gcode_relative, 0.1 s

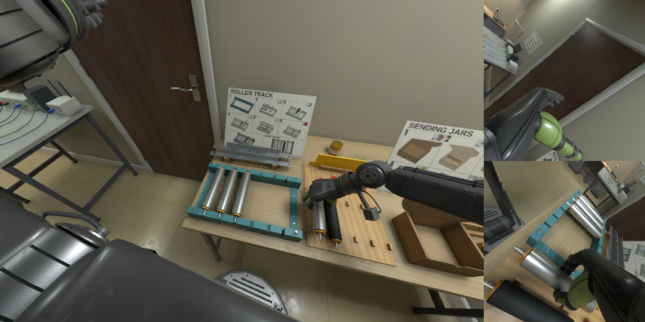R 441 -142 76, 9 -17 -98, -13 98 -18, 34, tips 16 22 124, 23 71 125, 6 70 126, -10 41 57, -21 41 52. L 382 342 622, 99 -15 3, -15 -99 -2, 96, tips 15 12 123, 21 -106 124, 4 -106 125, -13 -107 122, -28 -104 102. Base. Head 20 48. Camera 96 27 624, 62 23 -75, 34 -94 0

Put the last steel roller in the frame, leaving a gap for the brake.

T1 G91 G1 X-0.9 Y19.4 Z8.2 A3.5 B0.4 C0.1 S18.8
